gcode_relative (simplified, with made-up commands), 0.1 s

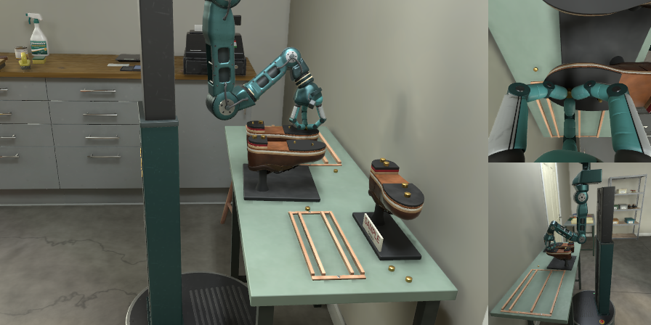R 375 -5 173, 5 6 -100, -74 68 1, 10, tips 0 -13 135, 11 6 135, -12 7 136. Base. Camera -193 -1381 657, 23 89 -39, 97 -24 3

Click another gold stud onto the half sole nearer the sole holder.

G91 G1 X0.1 Y0.0 Z1.9 A0.0 B0.0 C0.0 S9.1
